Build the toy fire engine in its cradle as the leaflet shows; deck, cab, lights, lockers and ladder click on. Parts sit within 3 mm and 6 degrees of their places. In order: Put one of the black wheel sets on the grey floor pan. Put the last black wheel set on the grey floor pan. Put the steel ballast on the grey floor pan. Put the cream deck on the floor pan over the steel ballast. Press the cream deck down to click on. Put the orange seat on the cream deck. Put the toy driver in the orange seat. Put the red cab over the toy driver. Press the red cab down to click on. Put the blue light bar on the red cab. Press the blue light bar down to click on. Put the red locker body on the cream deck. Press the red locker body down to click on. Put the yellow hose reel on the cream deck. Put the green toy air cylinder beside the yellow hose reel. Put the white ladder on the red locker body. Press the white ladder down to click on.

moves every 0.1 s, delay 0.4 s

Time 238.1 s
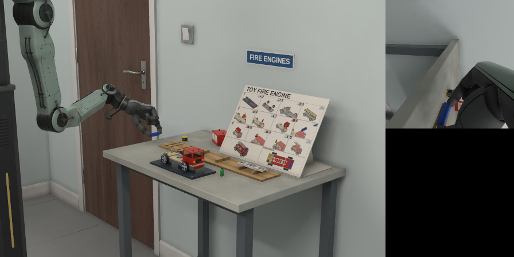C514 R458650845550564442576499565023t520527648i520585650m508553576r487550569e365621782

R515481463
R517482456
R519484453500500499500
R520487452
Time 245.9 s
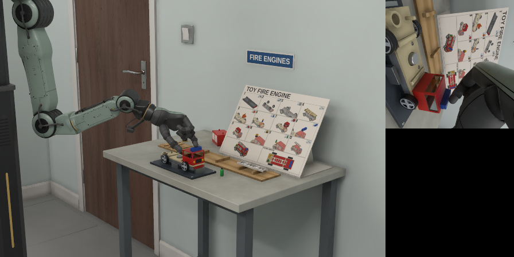C514 R495634732552563442577495564033t519521649i518594650m508552589r487548579e366622767

R502493500i503496500
R501489500
R501487500500500501500i499500499
R500491500i498502500
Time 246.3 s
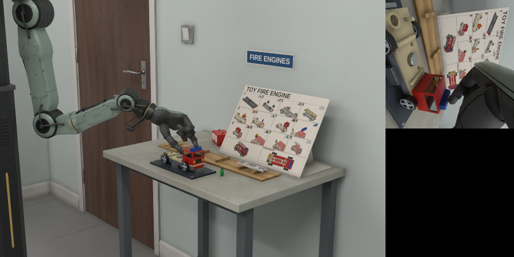C514 R495634732551564443576496564032t519521649i519592650m508552589r487548579e366622767

Ri498503500
hold
hold
R503500509500501500500t501497500i500503500
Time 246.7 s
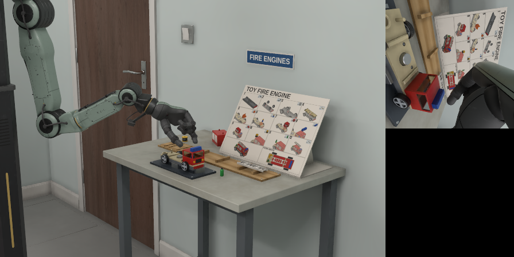C514 R496629732550565443576498565031t519521649i521589650m508552589r487548579e369621766

R506499519501502501500t500493500i500506500
R510499529501503501500t500492500i500508500
R513499536502504501500
R515498543502505501500
R516498547502506502500
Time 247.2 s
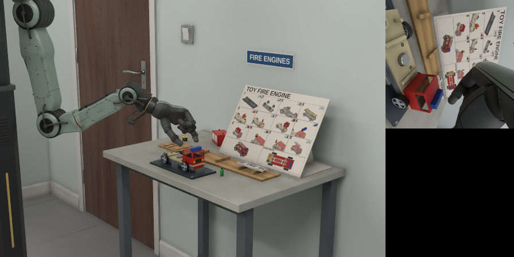C514 R496629733549565442577498564033t519520649i519592650m508552589r487548579e370621766

R516498549502506502500
R517498549502506501500
R517499549503506501500
R516499549503505501500
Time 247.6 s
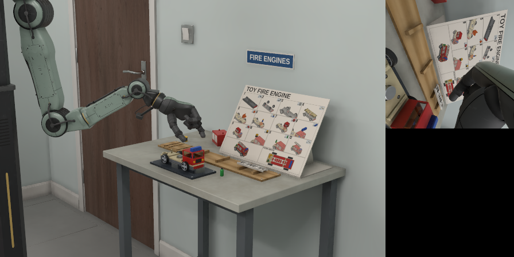C514 R501629748545567441581498559044t519513649i519600650m508552589r487548579e374621768

R516499549503505501500
R517500548503506501500
R517501548502506501500
R516502549502505501500
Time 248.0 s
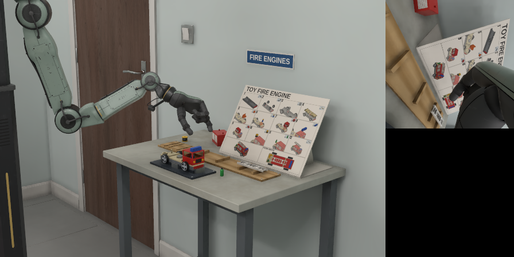C514 R508628770537570439586499550044t519513649i519600650m508552589r487548579e385618774

R516503549503505501500
R516504548503506501500
R517505548503506501500
R516506547503505501500
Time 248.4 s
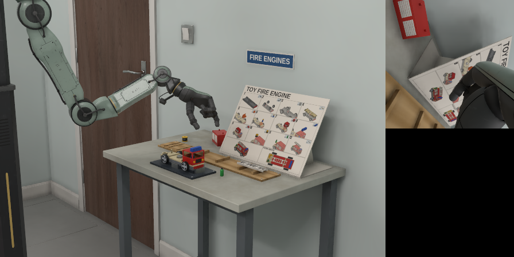C514 R515628791530573438591499542044t519513649i519600650m508552589r487548579e396613783

R515508545503505500500
R514510542503504500500
R512512536503504500500
R510514530502503500500
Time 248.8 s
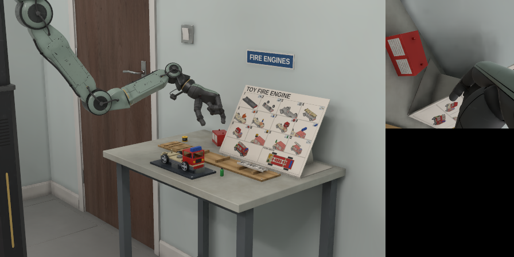C514 R522630812522575438594499533044t519513649i519600650m508552589r487548579e408605796

R509515524502502500500
R506514517502502500500
R503511511
hold
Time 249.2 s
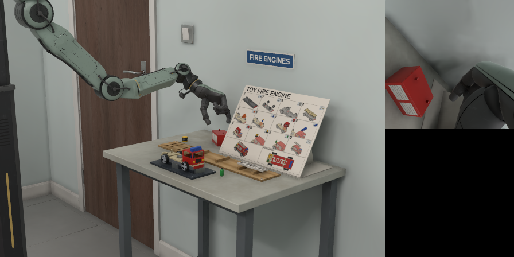C514 R528635831517578439597499526044t519513649i519600650m508552589r487548579e418593808

R500501501
hold
hold
R501506500
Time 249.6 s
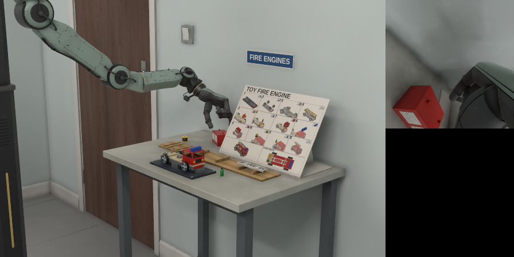C514 R531641839515578440597499522044t519513649i519600650m508552589r487548579e423584815

R501511500
R500515499
R500516499
R500515500
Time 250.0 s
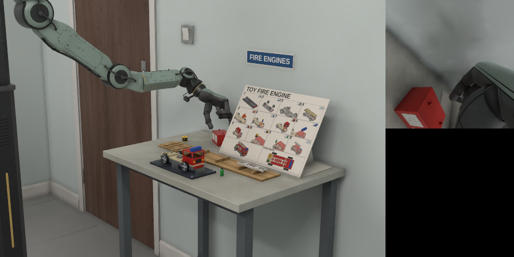C514 R531641839515579440597499523044t519513649i519600650m508552589r487548579e423584815

R500511500
R500508500
R500504500
R500502500
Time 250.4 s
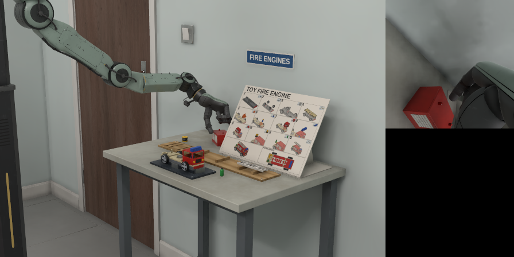C514 R531647839515579440597499523044t519513649i519600650m508552589r487548579e424582815

hold
hold
hold
Rt500505500i500497500
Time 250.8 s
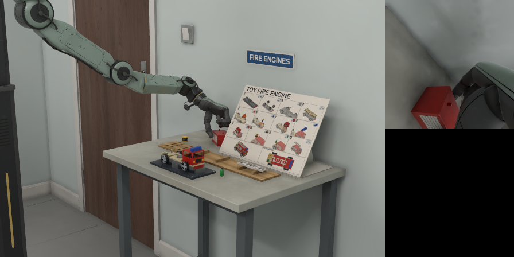C514 R531651839515579440597499523044t519513649i519600650m508552589r487548579e425581816

Rt500507500i500495500
hold
Rt500505500i500495500
Rt500504500i500495500
Ri500495500
